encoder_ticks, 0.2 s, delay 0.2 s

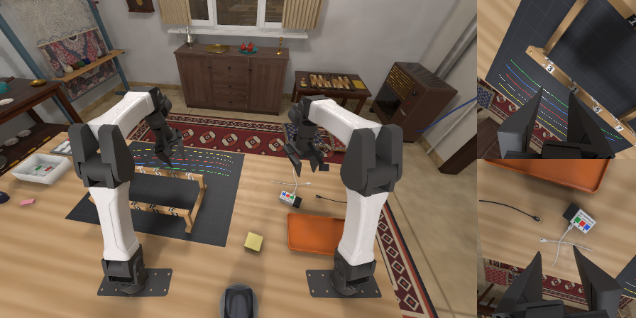R joints 12 24 76 82 94 -6, 384 -246 979, -2 -8 -100, -32 94 -7, 58. L joints 3 28 67 86 78 22, 407 229 1000, -2 -21 -98, -32 93 -19, 48. Camera -79 0 1508, 71 0 -71, 1 -100 0
2190,2326,2911,2978,3118,1978,58,2086,2366,2808,3021,2937,2294,48

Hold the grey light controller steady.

2304,2329,2966,2939,3162,1895,58,2129,2392,2782,3024,2820,2542,48
